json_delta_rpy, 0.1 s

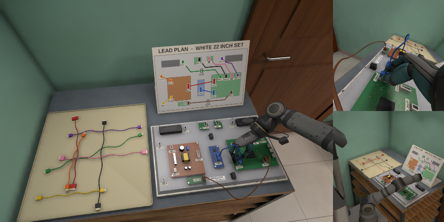R 460 110 901, -48 12 -87, 6 99 10, 3, tips 13 31 104, 18 46 106, 3 46 105. Base. Camera 208 414 1601, 58 -7 -81, -12 -99 0

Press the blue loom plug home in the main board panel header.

{"arm": {"position": {"x": -0.4, "y": -0.3, "z": -1.2}, "grip": 0.00}}
